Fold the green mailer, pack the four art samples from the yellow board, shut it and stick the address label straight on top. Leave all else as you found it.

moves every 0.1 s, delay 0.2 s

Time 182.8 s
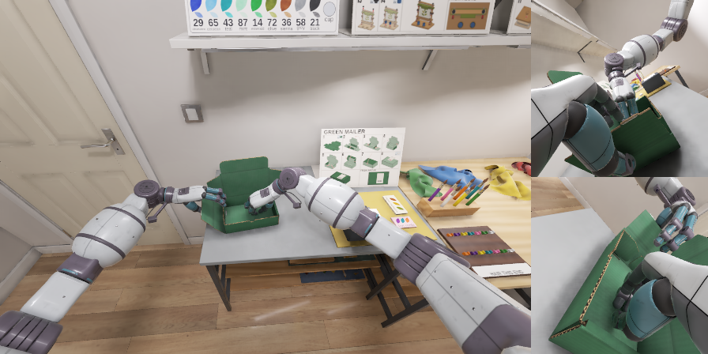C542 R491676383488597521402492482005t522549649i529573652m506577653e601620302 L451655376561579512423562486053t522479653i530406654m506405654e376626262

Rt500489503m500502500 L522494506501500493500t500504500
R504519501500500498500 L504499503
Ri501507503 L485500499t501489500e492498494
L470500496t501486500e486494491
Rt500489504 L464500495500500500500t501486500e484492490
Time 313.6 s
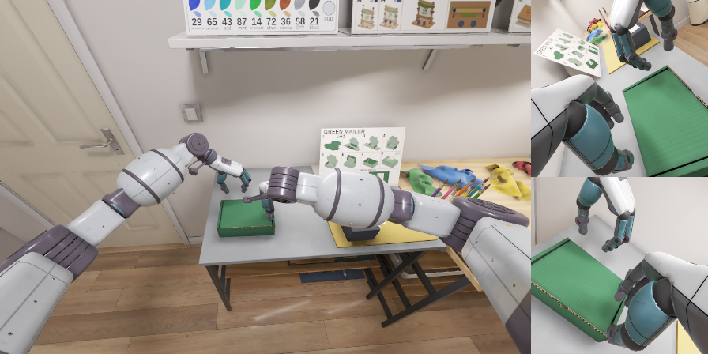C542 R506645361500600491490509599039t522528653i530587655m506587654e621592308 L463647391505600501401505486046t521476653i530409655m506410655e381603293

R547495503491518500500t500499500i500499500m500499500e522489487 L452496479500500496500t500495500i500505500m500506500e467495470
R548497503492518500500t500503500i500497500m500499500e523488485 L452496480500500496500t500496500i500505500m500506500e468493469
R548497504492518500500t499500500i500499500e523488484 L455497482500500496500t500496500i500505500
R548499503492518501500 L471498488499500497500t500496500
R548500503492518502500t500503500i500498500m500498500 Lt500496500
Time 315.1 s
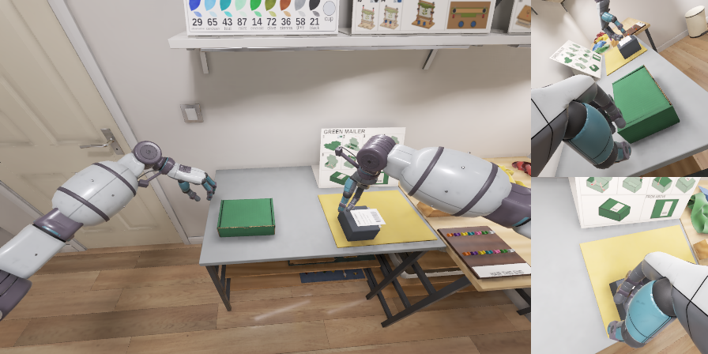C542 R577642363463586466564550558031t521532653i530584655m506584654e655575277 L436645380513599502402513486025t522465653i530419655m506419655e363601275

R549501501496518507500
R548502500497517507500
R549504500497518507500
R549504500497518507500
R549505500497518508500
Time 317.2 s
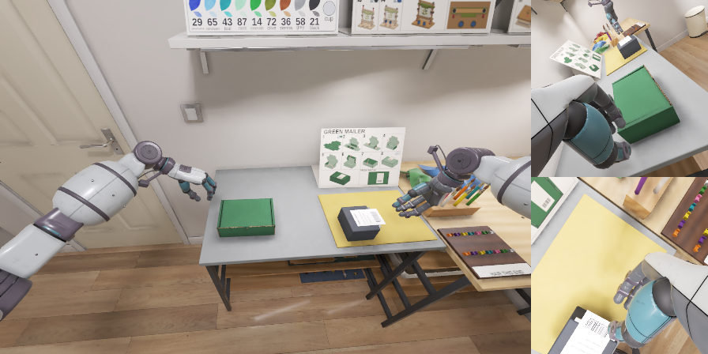C542 R628646365427568494568573504031t521533653i530584655m506584654e667562254 L437645380513599502402513486025t522465653i530419655m506419655e363601275

R473526501
R476522500
R480519499
R484515498
R491508499 L500500499
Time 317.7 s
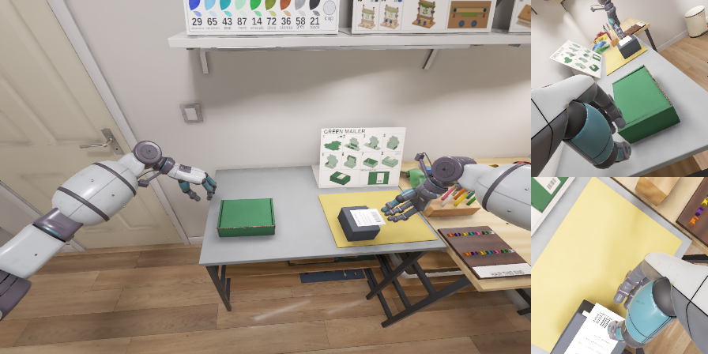C542 R618656364426567494566575506031t521533653i530584655m506584654e665567257 L437645379513599502402513486025t522465653i530419655m506419655e363601275

R497503499
hold
Rt500501500i500498500m500498500
Rt500504500i500495500m500495500
hold
Rt500504500i500495500m500495500
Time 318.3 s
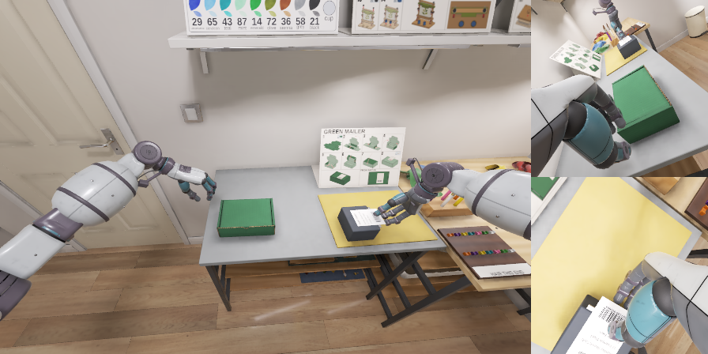C542 R614659364426567494566575506030t522533653i530583655m506583654e665568258 L437645379513599502402513486025t522465653i530419655m506419655e363601275

Rt500504500i500495500m500495500
Ri500495500m500495500
Rt500504500i500495500m500495500
Rt500504500i500495500m500495500
Ri500495500m500495500
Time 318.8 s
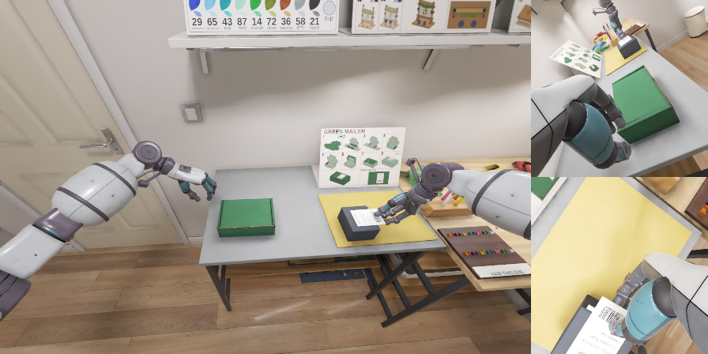C542 R614659364426567494566575506016t522539653i530575655m506575655e665568258 L437645379513599502402513486025t522465653i530419655m506419655e363601275

Rt499504500i500495500m500495500
Rt499504500i500494500m500495500
Rt500504500i500494500m500495500
Rt500504500m500496500
Rt500502499i500497499m500499499
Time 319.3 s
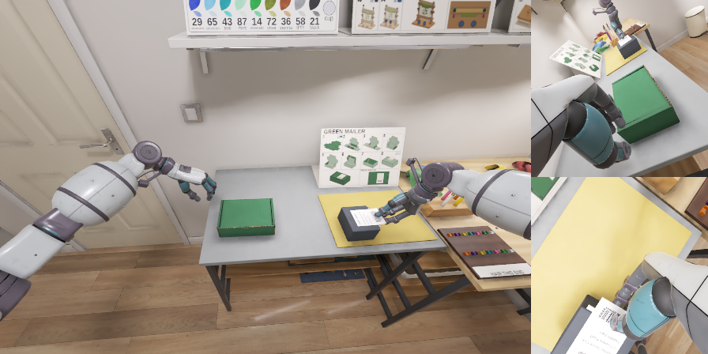C542 R614659364426567494566575506003t521544653i530568655m506568655e665568258 L437645379513599502402513486025t522465653i530419655m506419655e363601275

Rt501506498i499495498m500499499
Rt501511496i499493496m500498498
Rt501512496
Ri500493498m500497499
R502500500i500493498
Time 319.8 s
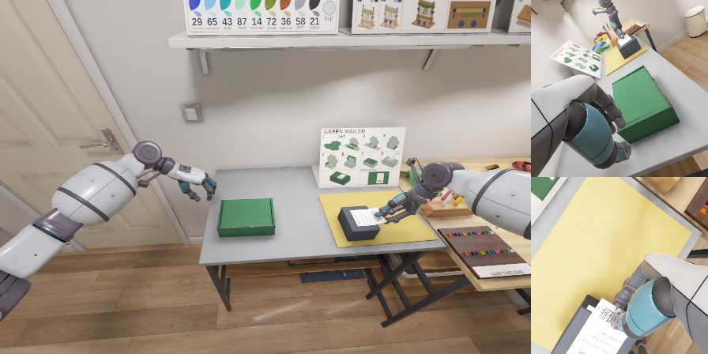C542 R614659364426566494566575506000t521546653i529565654m506564653e665568258 L437645379513599502402513486025t522465653i530419655m506419655e363601275

R506494501
R511488501
R516484501
R516483501
R513481501
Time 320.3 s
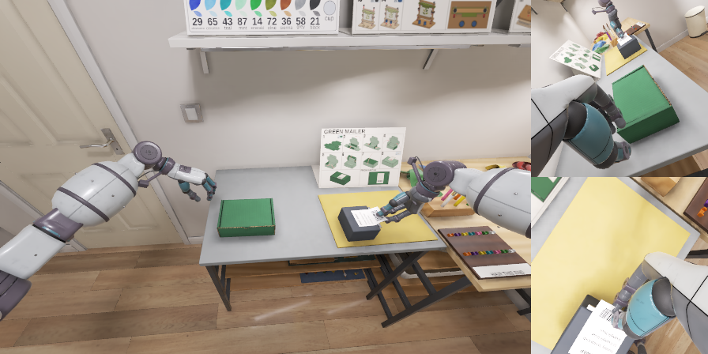C542 R617656364426567494566575506000t521548652i530563654m506564654e666566256 L437645379513599502402513486025t522465653i530419655m506419655e363601275

R511478501
R509474501t501507498i500496498
R508471501t501505499i500497499
R507469500
R507470500
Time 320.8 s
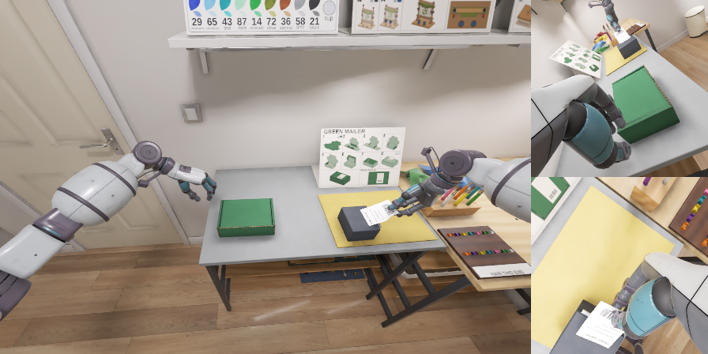C542 R623645365426567494567574506000t521548652i530564654m506564654e667561254 L437645379513599502402513486025t522465653i530419655m506419655e363601275

R508470500
R507470501
R504481501
R501493500
hold
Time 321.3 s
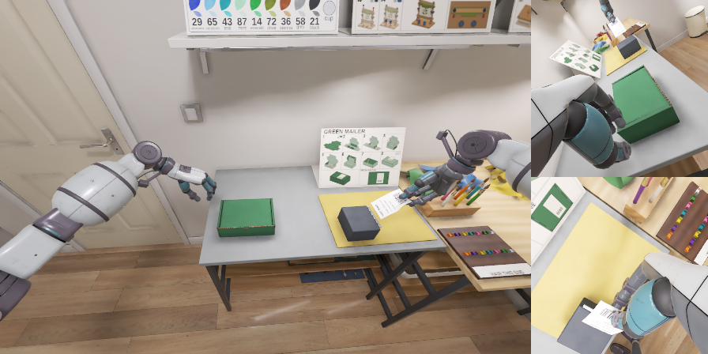C542 R627629365426567494567574506000t521548652i530564654m506564654e668556253 L437645379513599502402513486025t522465653i530419655m506419655e363601275

hold
hold
R492501502500492500500
R483501503500484500500
R477502504500480500500
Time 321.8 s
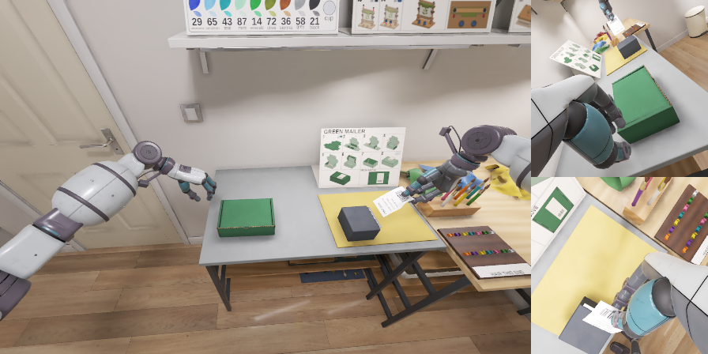C542 R627629365426567494566574506000t521548652i530564654m506564654e668557253 L437645379513599502402513486025t522465653i530419655m506419655e363601275

R478501504500480500500
R478501504500480500500e492510520
R478501503500480500500
R477501503500480500500t500505499i500497499m501497498
R477501503500480500500
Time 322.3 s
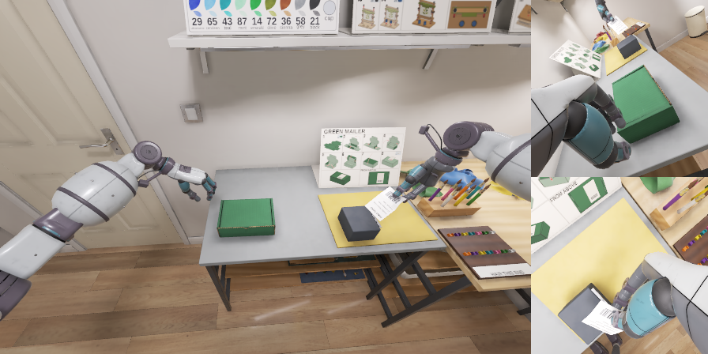C542 R616629366432567469560575528000t521548652i530564654m506564654e664563263 L437645379513599502402513486025t522465653i530419655m506419655e363601275

R477501503500480500500
R477502502499480500500
R477502503500480500500
R477501503500480500500
R477501502500480500500
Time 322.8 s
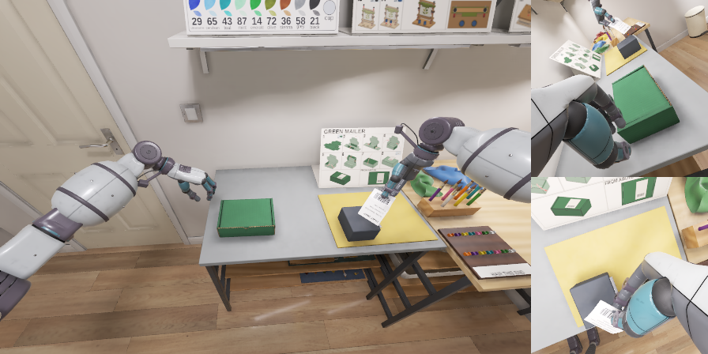C542 R605630366447566447547575547000t521548653i530564654m506564653e659569273 L437645379513599502402513486025t522465653i530419655m506419655e363601275

R476501502500480500500
R476500502500480500500
R477501502500480499500
R477501502500480500500e486503520
R476500502500480500500
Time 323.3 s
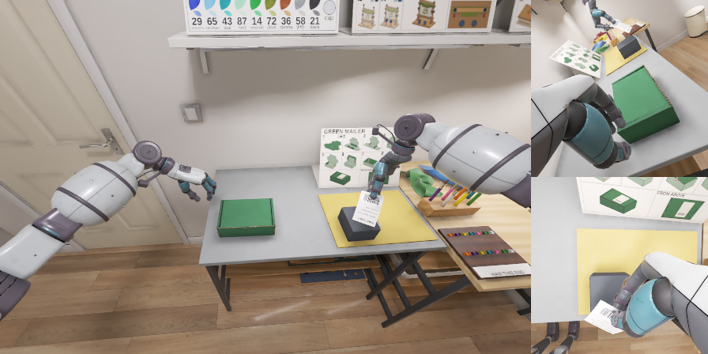C542 R594630366469566432527575560000t521548653i530564654m506564653e652574283 L437645379513599502402513486025t522465653i530419655m506419655e363601275

R476499501500480500500
R475501501500480500500
R476501501500480500500
R476500501500480500500
R476500501500480500500
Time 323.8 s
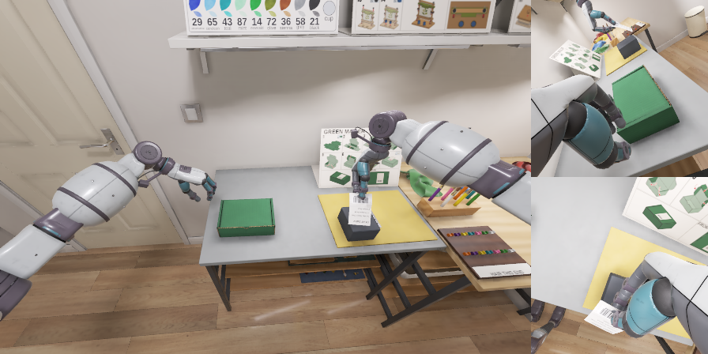C542 R583631367494566425505575566000t521548653i530564654m506564653e644576293 L437645379513599502402513486025t522465653i530419655m506419655e363601275

R476500500500480500500
R476500499499481500500
R476500500500481500500
R477500501500480500500e485499516
R477500500500480500500e487492517
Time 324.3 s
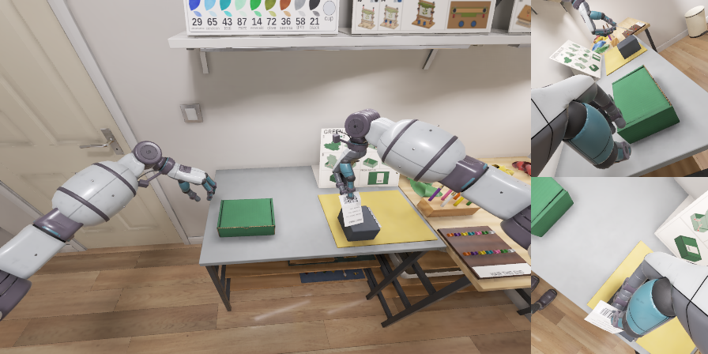C542 R572630367520566428482575563000t521548653i530564654m506564653e636578301 L437645379513599502402513486025t522465653i530419655m506419655e363601275

R477500499500480500500e488487517
R476500499500480500500e487491516
R476500499500480500500
R477500499500481500500
R478500499500481500500
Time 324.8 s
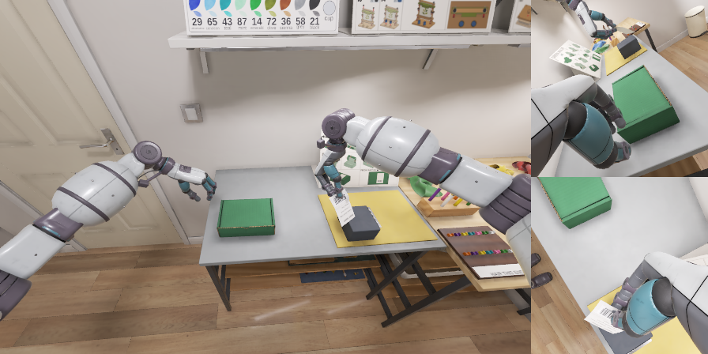C542 R562630367544566439460575553000t521548653i530564654m506564653e629575309 L437645379513599502402513486025t522465653i530419655m506419655e363601275

R477500498500480500500
R477501498500480500500
R477500499500480500500e486491513
R478500498500481500500e488484514
R477499498500480500500e487487513
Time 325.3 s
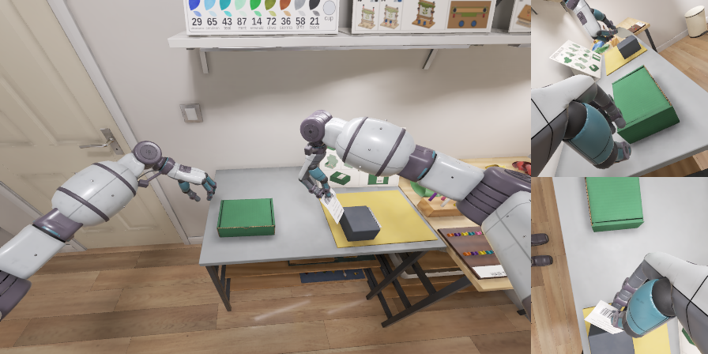C542 R551630367562566458445575536000t521548653i530564654m506564653e621575316 L437645379513599502402513486025t522465653i530419655m506419655e363601275

R478501497500480500500t501507498m500496498e486496511
R478500498500480500500t501505498
R479500498500481500500m500497498
R479500498500481500500
R479500498500480500500
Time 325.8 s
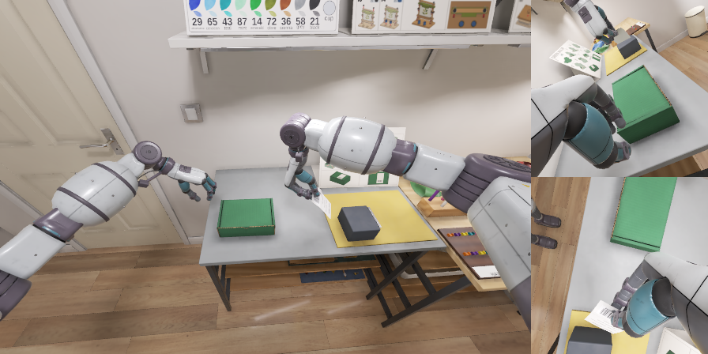C542 R540630367573566483436575515000t521548653i530565655m506564653e614571321 L437645379513599502402513486025t522465653i530419655m506419655e363601275

R479500498500480500500
R479500497500480500500
R479500498500480500500
R480500498500480500500e488496507
R480500498499481500500e489495507
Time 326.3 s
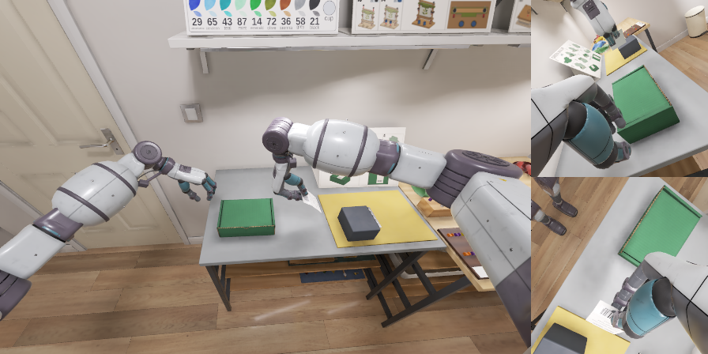C542 R529630367575566509435575492000t522548652i530564655m506564653e608571325 L437645379513599502402513486025t522465653i530419655m506419655e363601275

R480500498500481500500
R480501497500480500500
R480500498500480500500
R481500499500480501500
R481502498500480501500
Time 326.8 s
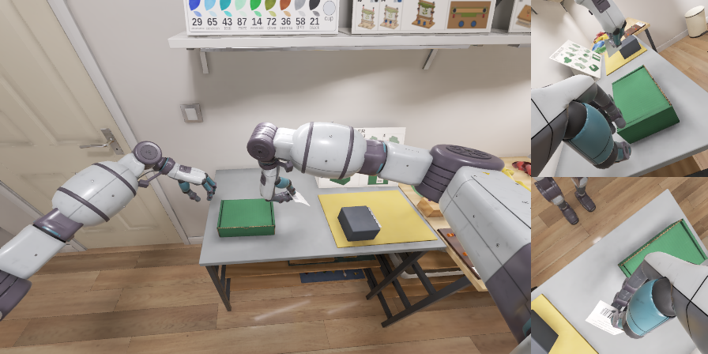C542 R519630367567566535442575470000t522548652i530564655m506564653e602570328 L437645379513599502402513486025t522465653i530419655m506419655e363601275

R481502498500480500500
R481503498500480500500
R481503499500481500500
R481504499500481500500
R481504499500480500500e492496504
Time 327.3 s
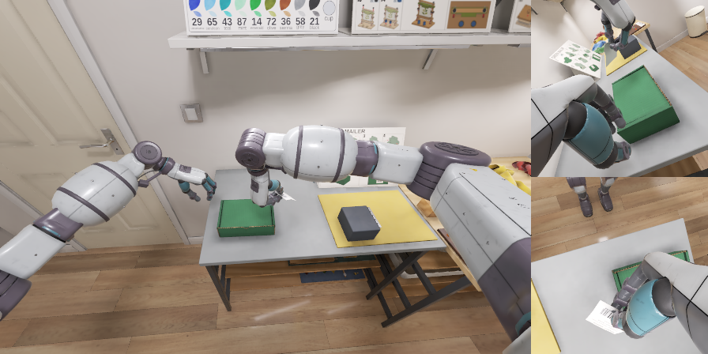C542 R508631368551566556455575451000t522548652i530564655m506564653e598570330 L437645379513599502402513486025t522465653i530419655m506419655e363601275

R482504499500480500500e494495504
R482504499500480500500
R482504499500480500500t500507498m500497498
R482503500500480500500t500505499m500497499
R482504500500480500500t500506499e495506500
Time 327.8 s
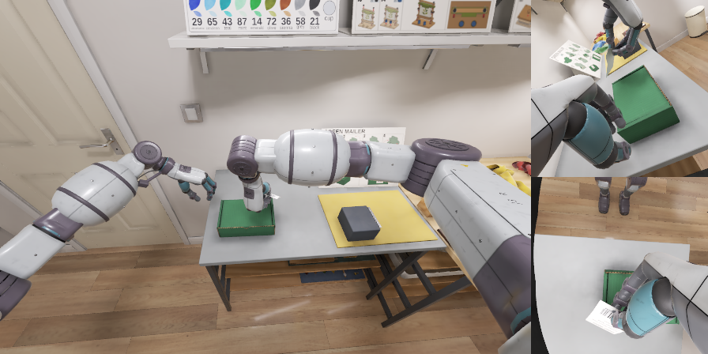C542 R498633368529566570475575439000t522548652i530564655m506564653e594568332 L437645379513599502402513486025t522465653i530419655m506419655e363601275

R482505500500480500500t500505499e496508499
R482505500500480500500
R484503501500481500500
R489503500500488500500
hold
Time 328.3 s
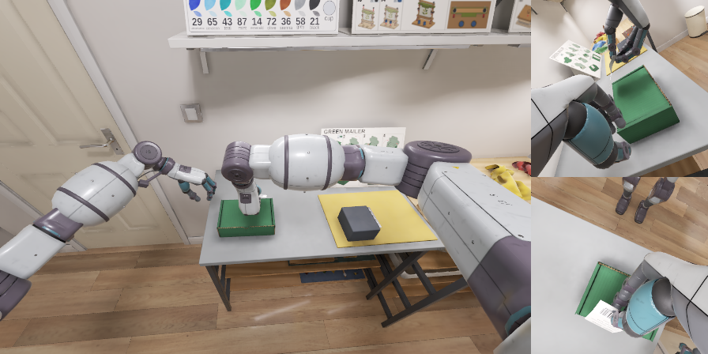C542 R487635368503566575498575434000t521548653i530565655m506564653e592570333 L437645379513599502402513486025t522465653i530419655m506419655e363601275

R499499500500499501500
hold
hold
R499509499 L516500501500501502500t500498500i500501500m500501500
R497517499 L532501502500503504500t500496499i500503499m500502499
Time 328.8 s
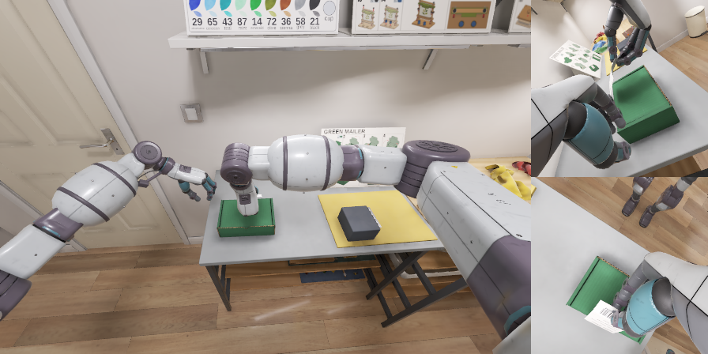C542 R485636368497566575502575434000t521548653i530565655m506564653e592570333 L437645379513599502402513486025t522465653i530419655m506419655e363601275

R498520499500499500500 L544501502500504504500t499498500i500502500m500502500
R499517500 L543500503500503505500t500497500
R500514500 L542500502500503505500t500501500i500499500
R499513498 L541501501500503505500t500498500i500503500m500502500
R500512496 L541502501500503504500t500498499i500502499e521501521
